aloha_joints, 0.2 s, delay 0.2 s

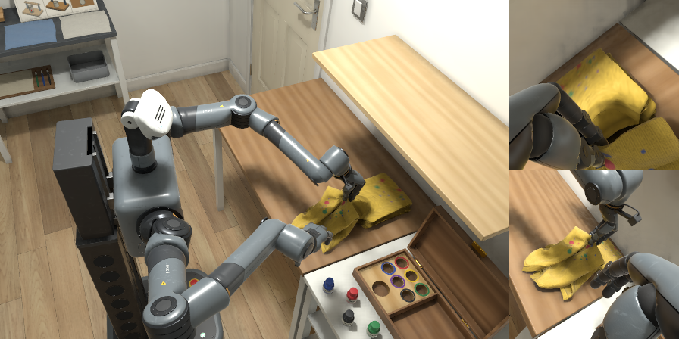R joints 73 117 -66 141 110 -38 1, 465 -242 203, 7 6 -100, 76 64 9, 86, tips 17 -5 123, 28 98 125, 6 98 125, -17 98 121. L joints 87 29 -83 73 63 -74 82, 700 -8 101, -12 -4 -99, -96 -24 12, 0, tips 12 -39 125, 24 -52 125, 6 -55 127, -13 -48 121. Torso joints 510. Base. Camera 115 -918 1300, 18 67 -72, 97 -23 3
[1.518, 0.501, -1.442, 1.279, 1.105, -1.295, 1.434, 0.00, 0.012, -0.039, 0.125, 0.024, -0.052, 0.125, 0.006, -0.055, 0.127, -0.013, -0.048, 0.121, 1.275, 2.050, -1.154, 2.469, 1.914, -0.669, 0.023, 0.90, 0.017, -0.005, 0.123, 0.028, 0.098, 0.125, 0.006, 0.098, 0.125, -0.017, 0.098, 0.121, 0.510, 0.000, 0.000, 0.000]

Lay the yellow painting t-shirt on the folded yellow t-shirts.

[1.518, 0.499, -1.442, 1.275, 1.106, -1.295, 1.433, 0.00, 0.023, -0.083, 0.101, 0.022, -0.028, 0.113, 0.006, -0.038, 0.118, -0.012, -0.048, 0.121, 1.274, 2.048, -1.155, 2.467, 1.913, -0.669, 0.024, 0.89, 0.017, -0.005, 0.123, 0.028, 0.098, 0.125, 0.006, 0.098, 0.125, -0.017, 0.098, 0.121, 0.510, 0.017, 0.000, 0.006]
